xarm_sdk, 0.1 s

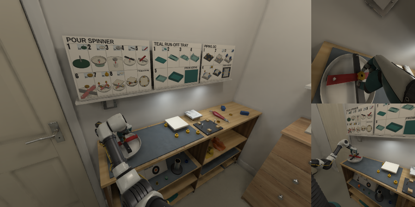R 633 -237 105, 0 0 -100, 82 -57 -1, 19, tips 15 23 124, 15 69 126, 6 44 63, -10 42 56, -22 42 51. Base. Head -38 24. Camera 85 -58 618, 71 -56 -44, -61 -79 2
arm.set_servo_cartesian([633.3, -237.0, 104.6, -179.7, -0.1, 55.4])
arm.set_gripper_position(166)
arm.move_thumb(14.6, 23.1, 124.1)
arm.move_index(15.0, 69.2, 125.5)
arm.move_middle(6.3, 44.5, 62.9)
arm.move_ring(-9.9, 42.1, 56.3)
arm.move_little(-22.3, 41.6, 50.9)
base.move(0.0, 0.0, 0.0)
head.move(-37.5, 24.0)

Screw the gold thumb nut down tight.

arm.set_servo_cartesian([633.9, -237.3, 104.4, -179.9, -0.2, 84.6])
arm.set_gripper_position(169)
arm.move_index(15.0, 69.7, 125.5)
arm.move_middle(6.3, 44.5, 66.9)
arm.move_ring(-9.9, 41.1, 58.3)
arm.move_little(-21.8, 41.1, 53.4)
base.move(0.0, -0.1, 0.0)
